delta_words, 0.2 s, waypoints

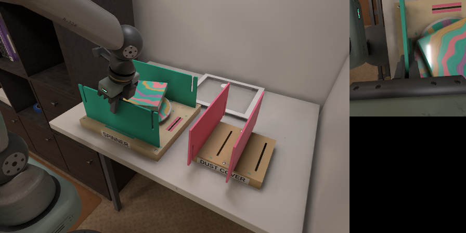R -177 390 555, -30 94 17, 51 0 86, 5. Base. Camera 507, 0 61 80, 100 0 0

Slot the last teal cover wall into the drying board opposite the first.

R left 1 down 1 away 1 open 26 B500500500
